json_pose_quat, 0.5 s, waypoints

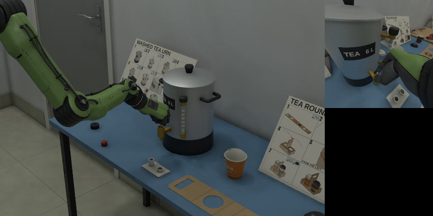R 486 -472 153, 45 11 -88, 23 -97 0, 5, tips 15 32 124, 15 61 125, 6 44 71, -10 40 65. Base. Camera -993 -1206 1026, 80 40 -44, 44 -90 -1
{"arm": {"position": [0.486, -0.472, 0.153], "rotation": [0.028, -0.964, -0.110, -0.239], "gripper": 0.005, "thumb": [0.015, 0.032, 0.124], "index": [0.015, 0.061, 0.125], "middle": [0.006, 0.044, 0.071], "ring": [-0.010, 0.040, 0.065]}, "base": [0.000, 0.000, 0.000]}

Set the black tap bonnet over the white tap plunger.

{"arm": {"position": [0.476, -0.473, 0.173], "rotation": [0.022, -0.967, -0.086, -0.240], "gripper": 0.032, "thumb": [0.015, 0.014, 0.124], "index": [0.015, 0.080, 0.125], "middle": [0.006, 0.043, 0.074], "ring": [-0.010, 0.040, 0.066]}}
